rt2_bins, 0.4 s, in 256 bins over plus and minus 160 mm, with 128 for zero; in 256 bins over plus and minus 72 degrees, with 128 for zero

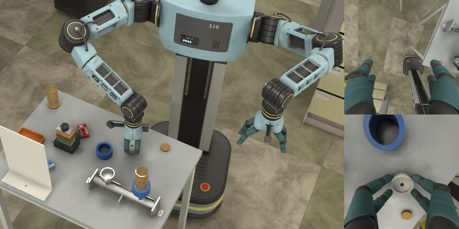R 429 -171 29, 0 0 -100, -99 -17 0, 38, tips 19 -26 131, 19 28 131, -19 28 131, -19 -28 131. L 522 254 325, 0 0 -100, 0 -100 0, 112, tips 19 66 131, 19 -66 131, -19 -66 131, -19 66 131. Base. Camera 1599 89 1720, -62 -7 -78, -19 98 7

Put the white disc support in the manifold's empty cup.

0 128 128 128 128 128 128 179 128 129 128 128 129 128 128 124 128 128 132 128 128 128 128 128 128 128 0 128 128 128 128 128 128 128 128 128 128 128 128 128 128 128
